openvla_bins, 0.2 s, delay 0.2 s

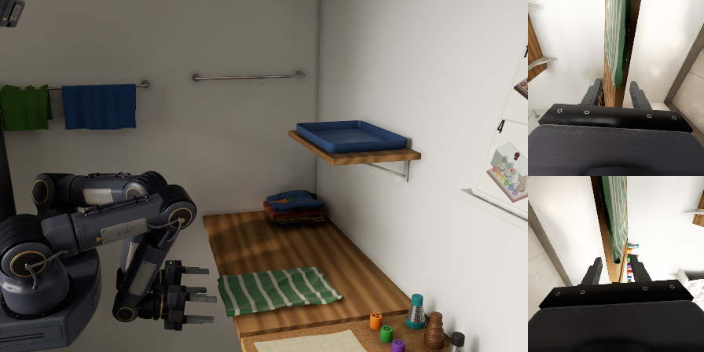R -146 366 1345, 97 11 21, 16 -96 -24, 51. L -185 321 1504, 95 8 30, -16 96 23, 51. Base. Camera 729, -1 -96 -27

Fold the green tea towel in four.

132 128 129 128 128 128 117 133 128 130 128 128 128 112 128 128 128
